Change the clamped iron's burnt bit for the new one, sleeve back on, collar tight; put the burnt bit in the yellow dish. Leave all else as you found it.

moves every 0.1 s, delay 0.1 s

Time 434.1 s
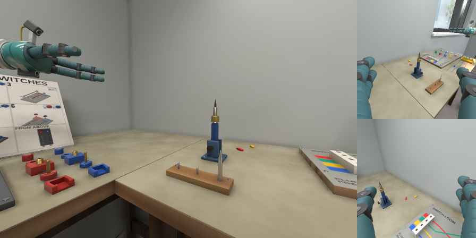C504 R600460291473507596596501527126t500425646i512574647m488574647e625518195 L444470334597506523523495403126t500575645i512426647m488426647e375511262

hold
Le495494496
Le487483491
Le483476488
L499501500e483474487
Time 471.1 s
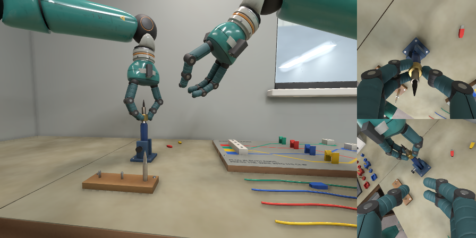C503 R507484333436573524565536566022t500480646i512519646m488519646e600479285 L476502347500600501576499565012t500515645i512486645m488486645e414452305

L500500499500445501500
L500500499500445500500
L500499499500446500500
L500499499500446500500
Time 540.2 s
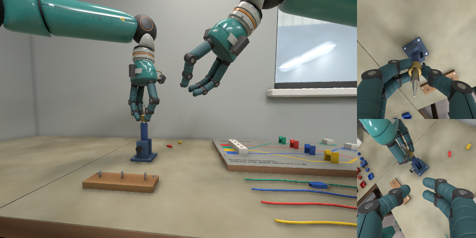C503 R507484332438574527567532567019t500481646i512518647m488517646e602474284 L476502346500600500569500428012t500515645i512485646m488487646e414454306

L500500500499555500500
L500500501499555500500
L501500501499555500500t500489495i500510496m500507497e500502500
L501500501499554499500t500490496i500509497
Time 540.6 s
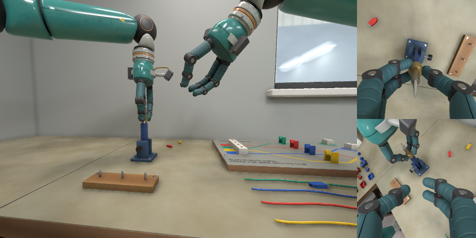C503 R507484332438574527567532567019t500481646i512518647m488517646e602474284 L475502346500600500496500400012t500516645i512486646m488487646e414456306

L501500501499555499500t500488495i500510496m500508497
L501500500500551500500t500486494i500511496m500508497
L502500500500532500500m500509497
L502500500500512500500
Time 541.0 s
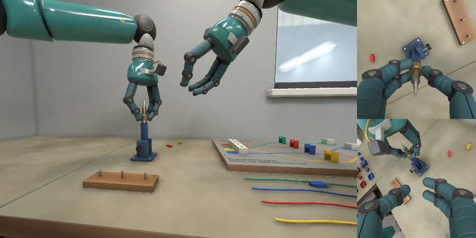C503 R507483332438574527567532567019t500481646i512518647m488517646e602474285 L475501347500600500429500429012t500516645i512486646m488488646e414457307

hold
hold
L500500500500500500500
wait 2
L501500500
Lt500488495i500509497m500507497
L501500500500498500500t500495498i500504499m500503499
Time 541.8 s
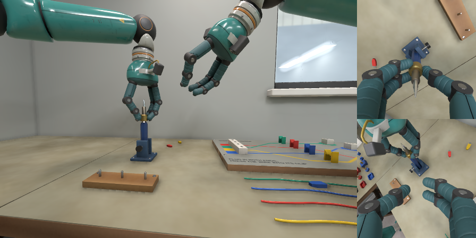C503 R507483331438574526567532567019t500481646i512518647m488517646e602474283 L475502345500600500426500433011t500516645i512486646m488488646e414458305

L502500500500496500500t500501500i500499500m500499500
L502500500500491500500t500502500i500498500m500498500
L501500500500484500500t500502500i500497500m500497500
L501500499500470500500t500503500i500495500m500496500
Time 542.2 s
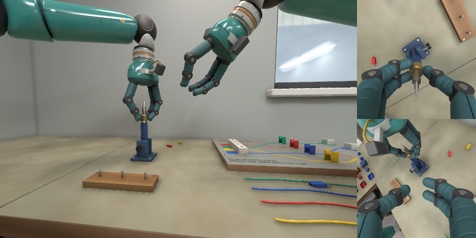C503 R507483332438574527567532567019t500481646i512518647m488517646e602474285 L475501347500600500431500428015t500518646i512486646m488487646e414458307

L500500499500455500500t500505499i500494500m500492500
L500500499501447500500i500495500
L499500500501446500500t500502500
L500500500500446500500
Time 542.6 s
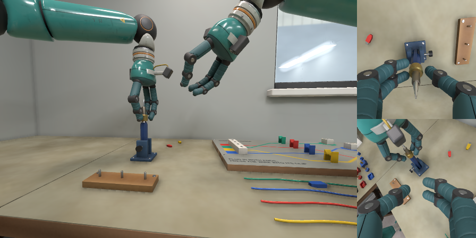C503 R507483331438574526567532567019t500481646i512518647m488517646e602474283 L476501345500600500483500401026t500523645i512480646m488480646e414457305

L500500499500445500500i500499501m500499501e500494499
L501500499501446500500
L500500500501446501500i500499500
L500500500500446500500
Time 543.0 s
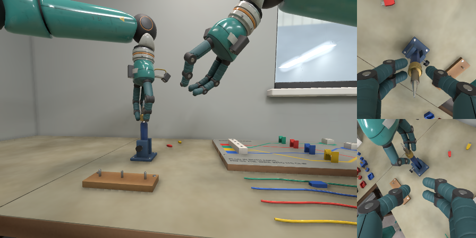C503 R507483331438574526567532567019t500481646i512518647m488517646e602474283 L476501345500600500559500419029t500523645i512478647m488478647e414455304

L501500500500445500500
L501500500501445500500
L501500500501445500500e501492499
L500500501500445500500
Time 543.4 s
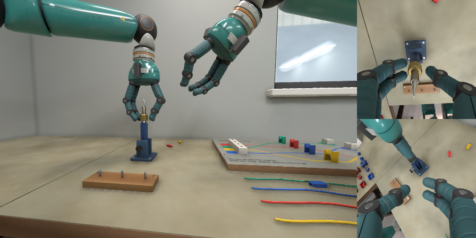C503 R507483331438574526567532567019t500481646i512518647m488517646e602474283 L476501345500600500599500486029t500523645i512477646m488478647e414454304

L500500501500445500500
L500500501500446501500
L500499501501446501500
L500500500501446500500
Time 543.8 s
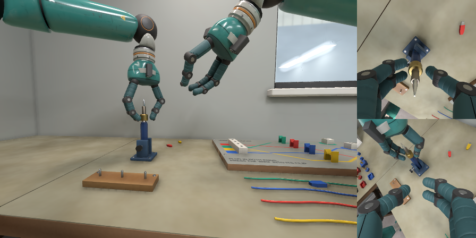C503 R507483331438574526567532567019t500481646i512518647m488517646e602474283 L476501345500600500578500562029t500523645i512477646m488478647e414452304

L500500500501446500500
L500500501500446500500e501494498
L500500501500445500500
L499500501500445500500
